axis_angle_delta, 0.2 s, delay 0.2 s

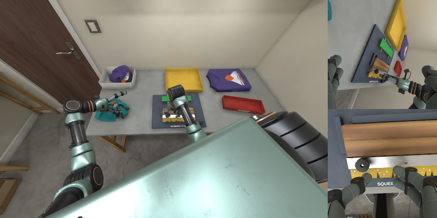R 427 -244 887, 0 0 -100, -39 -92 0, 34, tips 0 -26 146, 12 25 147, -12 25 147. L 577 39 1009, 17 -85 -50, 10 -49 86, 126, tips 0 75 145, 12 -74 147, -12 -74 147. Base. Camera 116 -29 1554, 48 -23 -85, -42 -91 0

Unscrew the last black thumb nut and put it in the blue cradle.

right position: 2.5 2.7 0.3; rotation: -0.01 0.00 -1.00 45.1; gripper: 3.4; thumb: 0.0 0.0 0.0; index: 0.0 0.0 0.0; middle: 0.0 0.1 0.0
left position: 0.0 0.0 0.0; rotation: 0.48 -0.87 -0.15 0.1
base: 0.0 0.0 0.0
